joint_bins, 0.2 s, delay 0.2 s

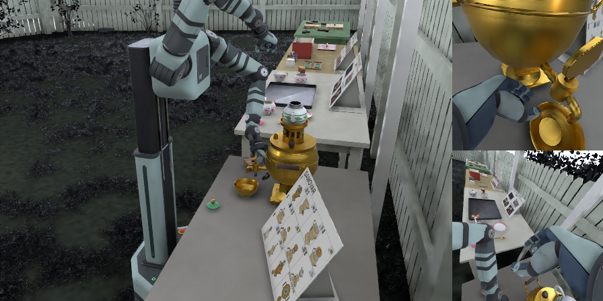R joints 153 9 62 115 11 -13 10, 338 155 1252, -29 38 -88, 78 63 2, 27, tips 13 12 104, 13 66 105, 5 37 62, -8 34 56. L joints 57 32 50 95 -20 23 -37, 368 16 756, -17 -73 -66, -97 0 26, 23, tips 12 -21 104, 17 -57 106, 3 -57 105, -10 -58 102. Torso joints 828. Base. Camera 627 -1477 1611, -24 87 -44, 96 26 0

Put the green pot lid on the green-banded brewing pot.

112 128 115 145 124 163 123 70 128 128 128 128 128 128 129 128 128 128 127 129 133 147 118 152 119 130 113 73 128 128 128 128 128 128 128 128 128 128 128 128 128 128 128 128
